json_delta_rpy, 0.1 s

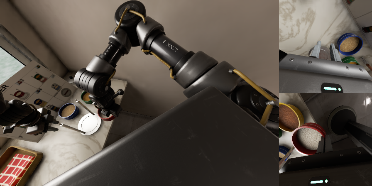R 347 -2 128, 0 0 -100, -82 -57 0, 2. L 450 308 114, 0 0 -100, 98 -20 0, 30. Base. Camera 111 -36 647, 47 -27 -84, -50 -87 0

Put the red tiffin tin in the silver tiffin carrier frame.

{"right": {"position": {"x": -0.6, "y": 0.1, "z": 0.2}, "grip": 0.00}, "left": {"position": {"x": -0.6, "y": 0.7, "z": 0.0}}, "base": {"forward": 0.0, "left": 0.0, "turn_left": 2.4}}
